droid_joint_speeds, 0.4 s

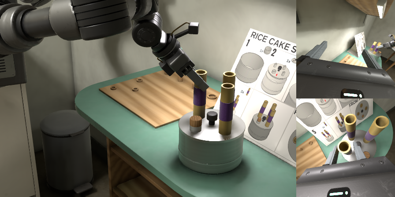R joints 125 58 -122 127 -66 -26 -19, 554 -390 207, 66 -9 -75, -13 -99 0, 46. L joints 53 56 -27 137 -44 -25 -82, 539 192 361, 75 -66 -7, -66 -75 -3, 110. Torso joints 694. Camera 54 -1461 734, 28 85 -44, 95 -32 -1

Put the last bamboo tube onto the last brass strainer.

[0.27, -0.11, 0.09, 0.29, -0.30, 0.23, 0.45, 0.59, -0.01, 0.00, 0.00, -0.01, 0.01, 0.01, -0.01, 0.00, 0.000]
